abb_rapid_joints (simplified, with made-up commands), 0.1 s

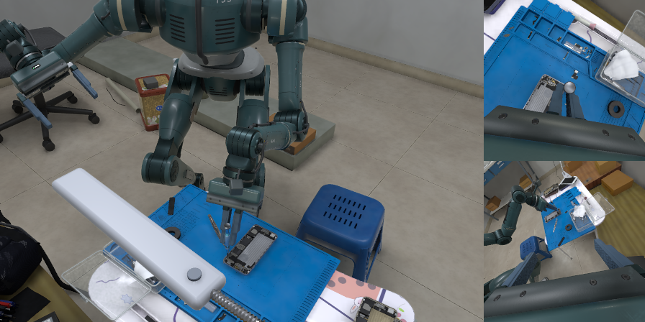R joints 21 51 3 117 -84 84 -13, 435 -238 756, 34 72 -60, 78 -57 -24, 110. L joints 33 7 -20 88 13 -87 10, 595 146 561, 49 -8 -87, -18 -98 -1, 9. Torso joints 99. Camera 1133 235 1196, -78 -9 -61, -13 99 2
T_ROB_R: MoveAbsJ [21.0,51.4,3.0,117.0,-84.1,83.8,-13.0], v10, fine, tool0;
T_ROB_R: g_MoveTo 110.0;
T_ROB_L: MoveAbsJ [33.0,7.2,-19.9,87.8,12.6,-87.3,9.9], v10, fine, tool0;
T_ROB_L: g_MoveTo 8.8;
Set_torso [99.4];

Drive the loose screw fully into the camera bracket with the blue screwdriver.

T_ROB_L: MoveAbsJ [33.3,9.3,-19.6,87.3,18.7,-86.1,2.0], v100, fine, tool0;
T_ROB_L: g_MoveTo 0.0;
